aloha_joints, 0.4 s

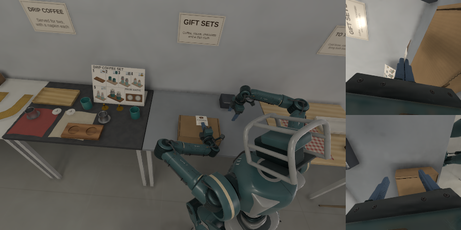R joints 111 54 -104 102 -76 86 -21, 464 -250 180, 4 8 -100, -92 38 0, 79. L joints 89 21 -114 126 -9 -87 19, 474 -19 174, 94 -32 -12, -12 4 -99, 0. Torso joints 338. Base. Camera -50 514 1058, 57 -33 -75, -44 -89 5
[1.560, 0.359, -1.987, 2.195, -0.151, -1.519, 0.332, 0.00, 1.932, 0.948, -1.808, 1.779, -1.328, 1.507, -0.371, 0.72, 0.338, 0.000, 0.000, 0.000]

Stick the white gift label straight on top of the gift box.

[1.488, 0.327, -2.066, 2.130, -0.252, -1.537, 0.386, 0.00, 1.941, 0.857, -1.816, 1.762, -1.352, 1.461, 0.099, 0.32, 0.337, 0.000, 0.000, 0.000]
